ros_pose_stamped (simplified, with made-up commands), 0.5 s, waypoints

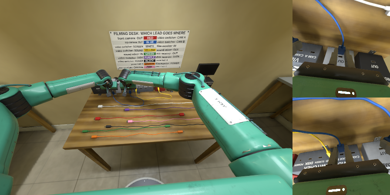R 757 83 56, 42 -1 -91, 0 100 -1, 20. L 759 217 55, 42 -1 -91, 0 100 -1, 20. Base. Head -4 43. Camera 139 -4 561, 73 -5 -69, -7 -100 0
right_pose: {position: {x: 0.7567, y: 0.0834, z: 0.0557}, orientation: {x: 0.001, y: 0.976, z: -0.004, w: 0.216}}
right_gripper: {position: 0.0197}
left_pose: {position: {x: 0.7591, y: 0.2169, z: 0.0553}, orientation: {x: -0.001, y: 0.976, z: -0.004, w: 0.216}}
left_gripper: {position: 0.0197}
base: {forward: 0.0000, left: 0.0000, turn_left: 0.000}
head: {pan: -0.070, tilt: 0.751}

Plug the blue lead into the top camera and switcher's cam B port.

right_pose: {position: {x: 0.7645, y: 0.0782, z: 0.0565}, orientation: {x: -0.002, y: 0.976, z: 0.001, w: 0.216}}
right_gripper: {position: 0.0000}
left_pose: {position: {x: 0.7665, y: 0.2196, z: 0.0563}, orientation: {x: -0.001, y: 0.976, z: -0.004, w: 0.216}}
left_gripper: {position: 0.0000}
base: {forward: 0.0001, left: 0.0000, turn_left: 0.000}
